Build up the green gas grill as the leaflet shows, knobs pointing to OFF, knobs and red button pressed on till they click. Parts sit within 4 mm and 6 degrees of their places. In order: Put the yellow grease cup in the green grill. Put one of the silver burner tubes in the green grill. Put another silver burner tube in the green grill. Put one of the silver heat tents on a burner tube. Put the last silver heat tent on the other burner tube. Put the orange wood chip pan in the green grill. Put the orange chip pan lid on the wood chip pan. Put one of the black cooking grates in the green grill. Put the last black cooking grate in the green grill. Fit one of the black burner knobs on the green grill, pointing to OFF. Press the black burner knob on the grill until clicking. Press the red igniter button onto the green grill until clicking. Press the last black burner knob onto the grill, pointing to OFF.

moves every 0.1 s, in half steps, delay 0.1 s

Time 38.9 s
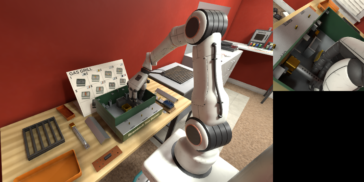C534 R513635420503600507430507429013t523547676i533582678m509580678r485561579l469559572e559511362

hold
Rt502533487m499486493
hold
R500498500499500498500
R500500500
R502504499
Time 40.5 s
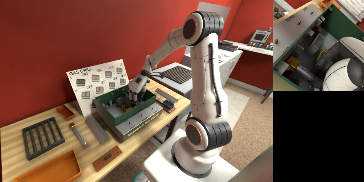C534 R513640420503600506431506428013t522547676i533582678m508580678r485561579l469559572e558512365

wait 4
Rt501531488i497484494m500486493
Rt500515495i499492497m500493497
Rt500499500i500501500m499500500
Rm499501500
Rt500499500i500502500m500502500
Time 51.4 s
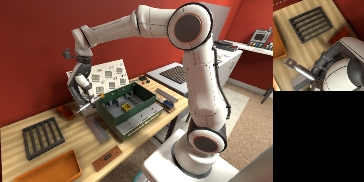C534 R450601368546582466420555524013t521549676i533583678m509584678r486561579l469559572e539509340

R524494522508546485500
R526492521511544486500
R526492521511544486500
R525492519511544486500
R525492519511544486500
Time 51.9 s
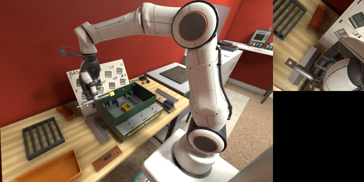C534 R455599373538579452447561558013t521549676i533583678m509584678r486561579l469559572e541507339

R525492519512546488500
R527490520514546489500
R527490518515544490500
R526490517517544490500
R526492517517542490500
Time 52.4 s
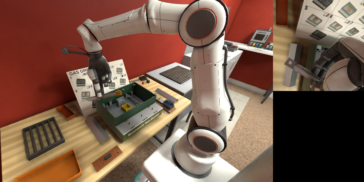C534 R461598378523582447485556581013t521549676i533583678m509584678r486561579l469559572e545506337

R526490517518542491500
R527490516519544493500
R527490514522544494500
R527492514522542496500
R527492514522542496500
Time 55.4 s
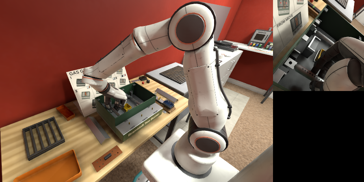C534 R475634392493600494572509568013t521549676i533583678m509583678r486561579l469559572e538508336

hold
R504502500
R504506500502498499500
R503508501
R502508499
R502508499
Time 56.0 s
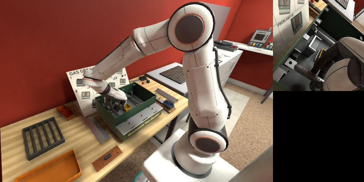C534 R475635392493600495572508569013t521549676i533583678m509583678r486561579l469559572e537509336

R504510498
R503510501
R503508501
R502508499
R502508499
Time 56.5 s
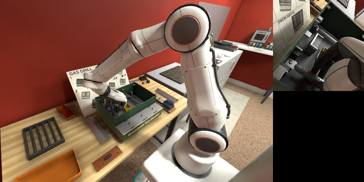C534 R475639392493600495572508569013t521549676i533583678m509583678r486561579l469559572e536509337

R502508499
R503506501
R502498499
hold
R503498501
hold
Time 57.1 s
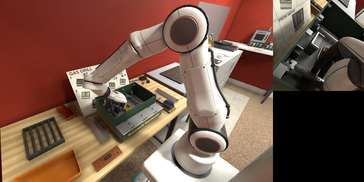C534 R475640392493600495572508569013t521549676i533583678m509583678r486561579l469559572e535510337

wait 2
Rt503529489i497484494m499486494
Rt501513496i499493497m500493497
Rt500499500i500501500m501500500
Rm500501500
R502500499t500499500i500502500m499502500
Rt500499500i500502500m499502500
Rt500497500i500504500m500504500
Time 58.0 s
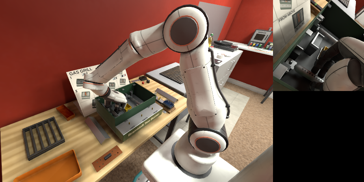C534 R475640392493600495572508569018t521546676i533585678m509586678r486561579l469559572e535510337

Rt500494500i500506500m500506500r500497504l501498505
Rt500496500r500498504l500498505
Rr500497509l501497508
Rr500499506l500499505
Rl500500504
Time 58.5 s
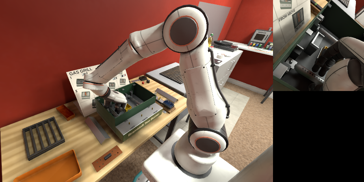C534 R475640392493600495572508569029t521541676i533592678m508592678r486559585l469557578e535510337

Rr500500503l501500502
Rl501499503
Rr500500503l501500502
Rr500500503l500500502
Rr500499502
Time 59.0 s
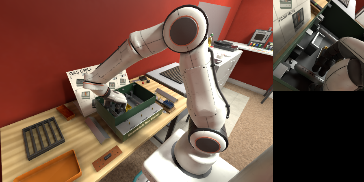C534 R475640392493600495572508569030t521541676i533592678m508592678r486558592l470556583e535510337

hold
R503482501
R503462501
R502438499
R502420499
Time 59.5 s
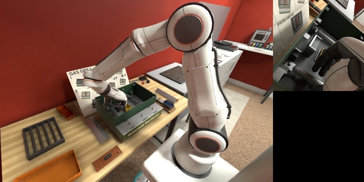C534 R475635392493600495572509569030t521541676i533592678m508592678r486557594l469556585e537509337

R502412499
R502420499
R502438499
R503456501
R503476501
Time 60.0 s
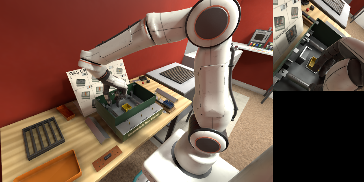C534 R475614392493600495572509569030t521541676i533592678m508592678r486557594l469556585e546505333

hold
R500498500
hold
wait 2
Rt500499500i500501500
Rt500491502i500511503m500493495
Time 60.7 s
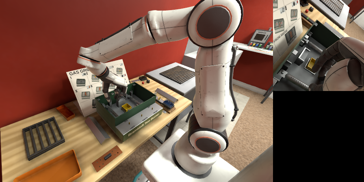C534 R475612392494600495572508569030t521541676i533592678m508592678r486557594l469556585e547504333

Rt500473504i496531504m499475474
Rt500456501i491544500m499472451
Rt500457497i492540495m499483446
Rt501472495i496524495m501496465
Ri496510497m502500481
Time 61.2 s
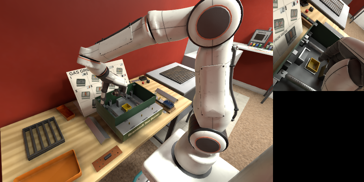C534 R475612392494600495572508569089t521492677i525643678m507562619r486557594l469556585e547504333

Rm501499490
hold
R504492500t500508501i499497501
R506470504t499514501i499491502
R515450513t500515501i500489502
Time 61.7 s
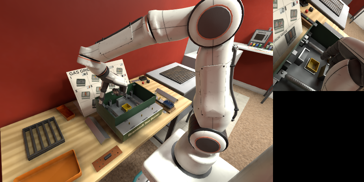C534 R476611392494600495572508569092t522490676i522647677m509561606r486557594l469556585e547504332

R539444530502500499500t500512500i500490500
R564450549t500512500i500489500
R577468558501502497500t500513500i500489500
R584486564503502496500t500513500i500488500
R586502563505500496500t500511498i500489500
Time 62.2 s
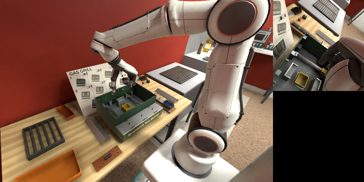C534 R490599403494600495572507569060t522513677i521626678m509561606r486557594l469556585e557502330

R588510562505500496500t500509494i500489500
R587514560505500496500t500508488i500488492
R588516562506502495500t500507487i500489486
R586518563t501504500i500495499m500500499
R586518563505500496500t501509492i501492490m500501500
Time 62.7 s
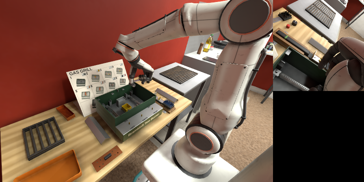C534 R514603420497600498572503569034t522528664i522606668m509561606r486557594l469556585e565501329

R586518563506500495500t501503489i502495487
R586518563506502495500t499496496i500501493
R584518564505502496500t499494503
R584518564505502496500
R584518564506500495500
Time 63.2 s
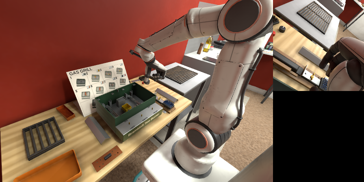C534 R537607438500600500573500569033t522528661i522604662m509562606r486557594l469556585e567501331

R582520565506500495500t499500500
R582524565506502495500t500500499
R579530564506502495500
R577538558506502495500
R574550553506500495500
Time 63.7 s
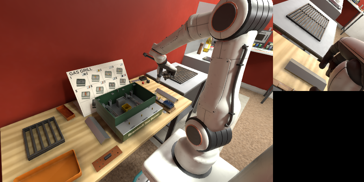C534 R560614456503600503573496568033t522529661i522605662m509562606r486557594l469556585e566502340

R566566546
R554576538505502497500
R536580525
R517574512504500498500
R506558504
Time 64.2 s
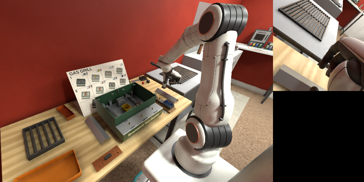C534 R574633466505600504573493568033t522529661i522605662m509562606r486557594l469556585e566507356

R499538498
R498518496
hold
hold
hold
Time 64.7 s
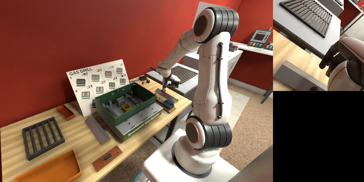C534 R575640466505600505573492568033t522529661i522605662m509562606r486557594l469556585e565509361

hold
hold
R498500496
hold
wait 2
R499516498
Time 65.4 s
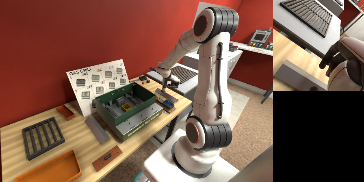C534 R574641466505600505573492568033t522529661i522605662m509562606r486557594l469556585e565509361

R499534498
R501540497
R501534497501500497500
R501530497
R500528500
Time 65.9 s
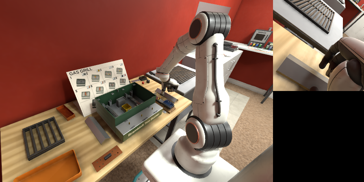C534 R574649466506600505573492568033t522529661i522605662m509562606r486557594l469556585e564512366

R502528499
R501524497t500502496i501497495
R501518497t500500501i501495494
R502518499t500502502i500497501m500500499
Rt501503502i500497503m500499497r500501498l501500498
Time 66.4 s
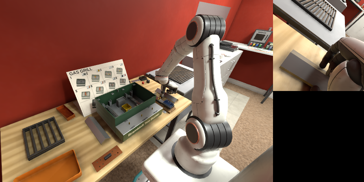C534 R574654466506600505573492568031t521530658i523603658m509562606r486557594l469556585e563515370

Rm500499495r500501496l501500497
Rm500500496l501501496
R503516496500500500500m500500497r500500497
hold
hold
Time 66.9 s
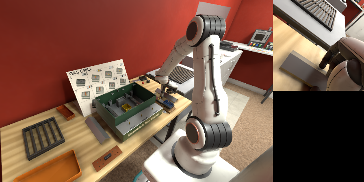C534 R574654466506600506573492568031t521530658i522603661m509562600r486558589l470557580e563515370

R503512496
R503508496
R503504496
R503498496
R503494496
R502490499t500504499i500497498m500500499
R502492499
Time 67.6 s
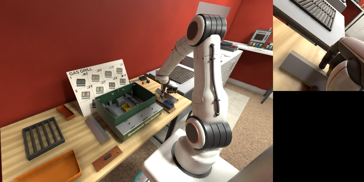C534 R574653466506600506573492568030t522531660i522602661m509562600r486558589l470557580e563514369

Ri501497499r499501499l500500499
Rt500502499
R499498498
Ri500497499
hold
Rt500503499i500496498r500500499
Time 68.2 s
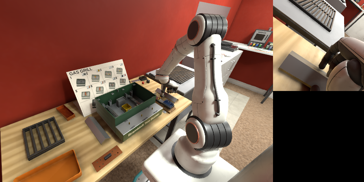C534 R574652466506600505573492568028t522532658i523602661m509562599r486558588l470557579e563514369

Rt501504498m500501498l500500499
Rt501505498i501495498r500501498
Rt500506498i501494498m500500498r500501498l501500498
Rt500507498m500500498r500501498l501501498
Ri501493497m500500498r500500498
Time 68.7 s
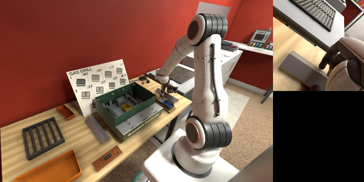C534 R574652466506600505573492568029t522532658i523601660m509562596r486559586l470557578e563514369

Rt500508498i501492497m500501498r500501498l500501499
R501496497t500509497m500500498r500501498l500500498
R502488499i501491497m500500498
R500478500
R497462499t501511497i502490497m500501498r499501498l501501499
R494450496502500499500i502489496m500501498l501501498
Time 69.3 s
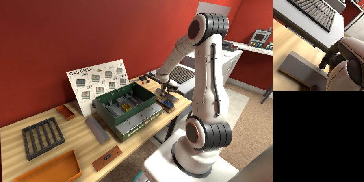C534 R574650466506600506573492568029t522532658i523601660m509563593r486560583l469558575e564513367

R487436491501500497500t501512496i502488496m500501498r500501498l500501498
R477428484501500497500
R458422473501500497500
R444422462501500497500m500500498r500500499
R434432454503500496500
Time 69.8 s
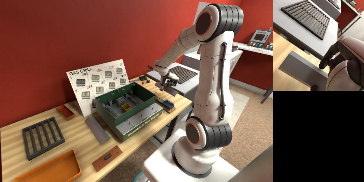C534 R569633463508599508573489568030t522532658i523601660m509564591r486561581l469559573e564507355

R424440448503500496500
R421450442503500496500
R420456439503498496500
R418462440502498495500
R416464440500500496500
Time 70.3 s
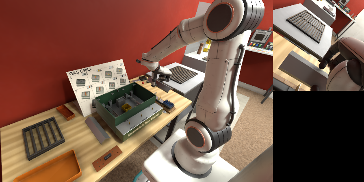C534 R549617449512599512572483567030t522532658i523601660m509564589r486561580l469559573e563502340

R412468442500500496500
R412470442503500496500
R412474442503500496500
R414480441503500496500
R421494442503500496500
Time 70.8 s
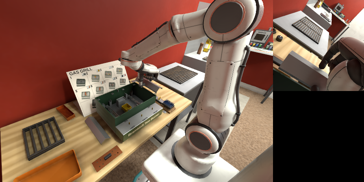C534 R525608433517597517571476566030t522532658i523601660m509564589r486561580l469559573e559502335

R434508450501500497500
R458518467499498498500
R480526485
R496518495498500501500
hold
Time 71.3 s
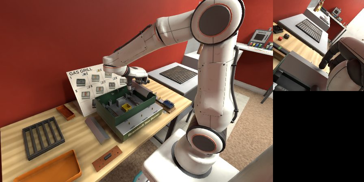C534 R510610423520596519570472566030t522532658i523601660m509564589r486561580l469559573e551504336

R502498499
hold
hold
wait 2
R503498501
hold
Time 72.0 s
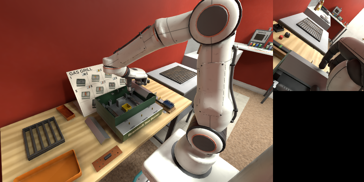C534 R510611423520596518570473566030t522532658i523601660m509564589r486561580l469559573e551504337

Rt500513496r499501499
hold
hold
R500508500503498501500
R500518500504498503500
R502532499
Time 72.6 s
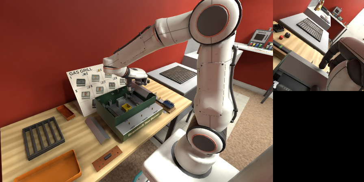C534 R510612423519596519570473566029t522532658i523602660m509564589r485561580l469559573e550504337

R502544499503500501500
R502550499
R502546499
R502538499
R502528499
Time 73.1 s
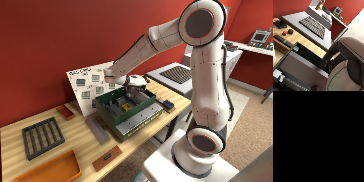C534 R510624423519596521570472566029t522532658i523602660m509564589r485561580l469559573e545506340

R502512499
hold
hold
hold
hold
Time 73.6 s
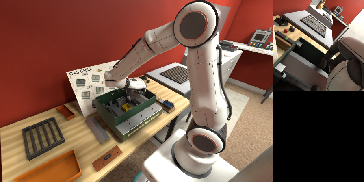C534 R510628423519596521570472566029t522532658i523602660m509564589r485561580l469559573e543507341

R502502499498500501500
R502504499498502501500
R502506499
R502508499
R502510499
R502508499
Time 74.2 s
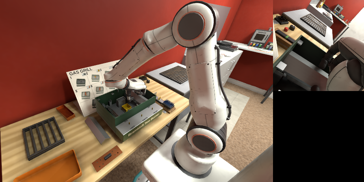C534 R510630423519596520570473566029t522532658i523602660m509564589r485561580l469559573e542508342

R502508499
R502508499
R502506499
R502498499
hold
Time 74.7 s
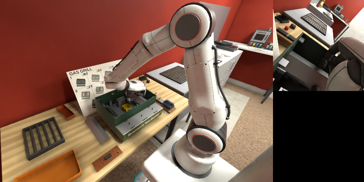C534 R510632423518596520571473566029t522532657i523602660m509564589r485561580l469559573e541509343

hold
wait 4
R499498498
R498498496
R497498495t500509498i501490497
Rt500503499i501496499
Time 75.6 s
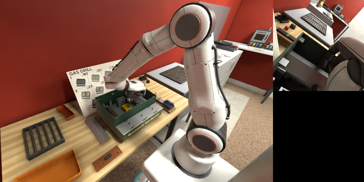C534 R510632423519596520571473565029t522533657i523602660m509564589r485561580l469559573e541509343

Rt500498501i500500501
Rt498497503i500500502
Rt498497504i499501504
Rt497495509i499503507m500499503r500499502l500499502
Rt500496507i499503505m500499508r501497505l501497504
